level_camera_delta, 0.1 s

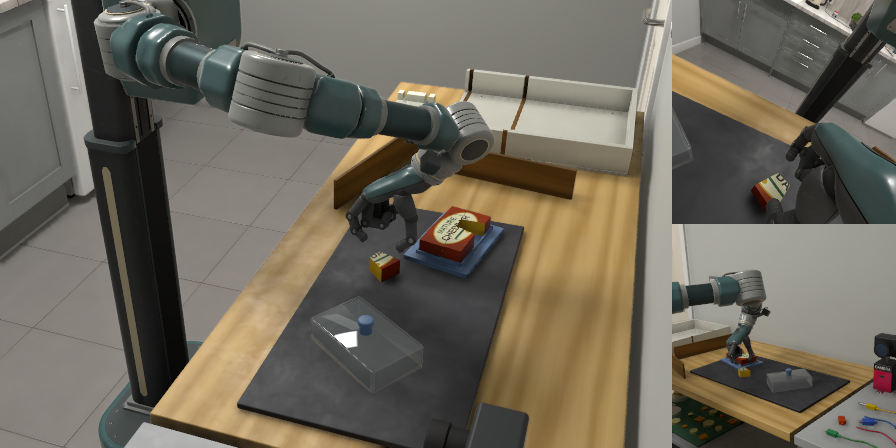R 69 692 1070, -9 98 -20, -92 0 39, 30, tips 15 15 116, 15 78 114, 6 44 73, -10 41 65, -21 40 58. Base. Camera 758, 0 52 85, 100 0 0

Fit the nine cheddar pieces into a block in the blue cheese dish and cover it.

R499506498513528492502t500500499i500500499m500500501r500499500l500499501 B500500500
